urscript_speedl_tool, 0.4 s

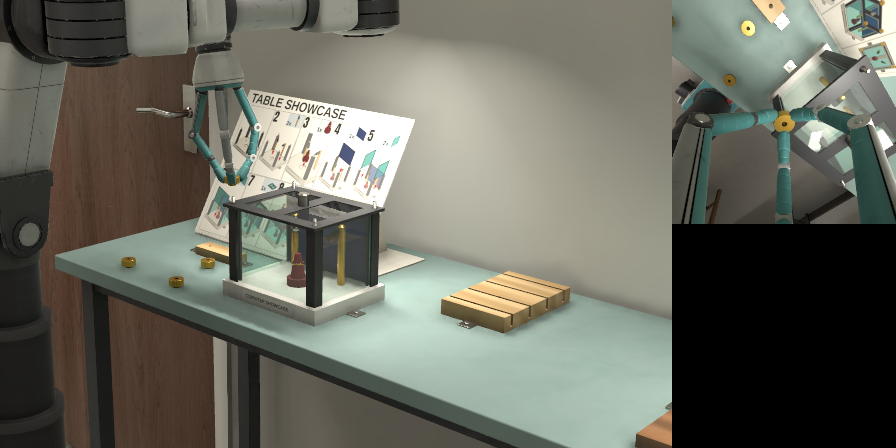R -166 447 1785, 14 98 -14, 89 -18 -42, 18, tips 0 -15 198, 12 7 199, -15 8 199. Base. Camera 637, 0 28 96, 100 -1 0

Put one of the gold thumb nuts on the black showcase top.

speedl(in_tool([0.011, 0.247, -0.010, 0.06, 0.31, -1.70]), a=5)
rq_move(251)
set_thumb([0.000, 0.000, 0.000])
set_index([0.000, 0.000, 0.000])
set_middle([0.000, 0.000, 0.000])
set_base([0.000, 0.000, 0.000])
